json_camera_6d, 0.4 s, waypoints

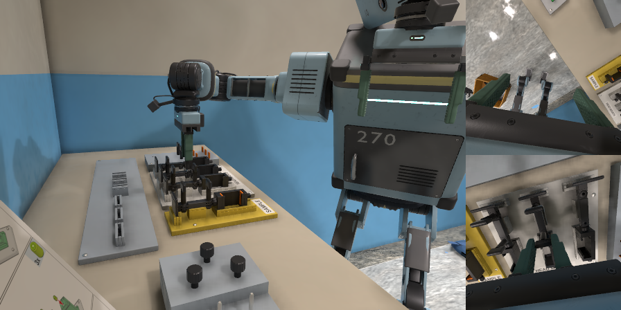R -127 -2 807, -3 96 27, -36 -26 90, 27. L 270 -68 462, -2 96 27, -87 -15 47, 110. Base. Camera 300, 2 -96 -27
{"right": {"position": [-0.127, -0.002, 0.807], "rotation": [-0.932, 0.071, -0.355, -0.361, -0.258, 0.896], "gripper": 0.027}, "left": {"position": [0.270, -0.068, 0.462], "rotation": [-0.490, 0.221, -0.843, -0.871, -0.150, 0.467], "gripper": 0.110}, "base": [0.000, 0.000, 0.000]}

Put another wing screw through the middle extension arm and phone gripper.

{"right": {"position": [-0.126, 0.001, 0.808], "rotation": [-0.932, 0.070, -0.355, -0.361, -0.257, 0.896], "gripper": 0.000}, "left": {"position": [0.270, -0.068, 0.462], "rotation": [-0.490, 0.220, -0.843, -0.871, -0.150, 0.467], "gripper": 0.110}, "base": [0.000, 0.000, 0.000]}
